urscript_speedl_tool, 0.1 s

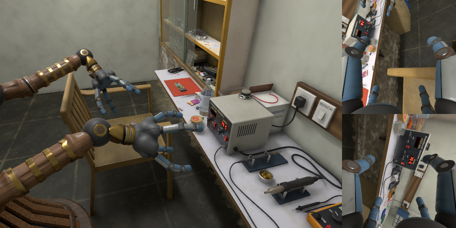R 39 482 575, 87 37 32, 47 -80 -37, 172, tips 0 -97 179, 96 0 179, 0 95 179, -95 0 179. L -238 517 908, 65 62 -45, -60 5 -80, 195, tips 0 110 179, 110 0 179, 0 -110 179, -110 0 179. Camera 609, 0 55 84, 100 0 0

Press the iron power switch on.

speedl(in_tool([0.000, -0.002, 0.004, 0.00, 0.00, 0.00]), a=5) # right
rq_move(0) # right
set_thumb([0.000, 0.000, 0.000]) # right
set_index([0.028, 0.000, -0.009]) # right
set_middle([0.000, 0.020, -0.009]) # right
set_ring([-0.018, 0.000, -0.012]) # right
speedl(in_tool([0.000, 0.000, 0.000, 0.00, 0.00, 0.00]), a=5) # left
rq_move(0) # left
set_thumb([0.000, 0.000, 0.000]) # left
set_index([0.000, 0.000, 0.000]) # left
set_middle([0.000, 0.000, 0.000]) # left
set_ring([0.000, 0.000, 0.000]) # left
